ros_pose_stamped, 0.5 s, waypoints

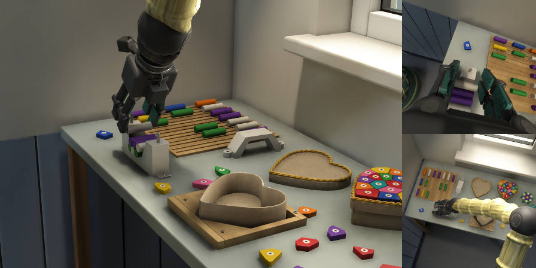R 730 -63 883, 23 53 -82, 92 -38 2, 50. Camera -123 -899 1295, 73 58 -35, 63 -78 1
pose: {position: {x: 0.7301, y: -0.0625, z: 0.8830}, orientation: {x: -0.791, y: -0.531, z: -0.255, w: 0.161}}
gripper: {position: 0.0496}

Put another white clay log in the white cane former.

pose: {position: {x: 0.7300, y: -0.0621, z: 0.8690}, orientation: {x: -0.791, y: -0.533, z: -0.252, w: 0.163}}
gripper: {position: 0.0484}
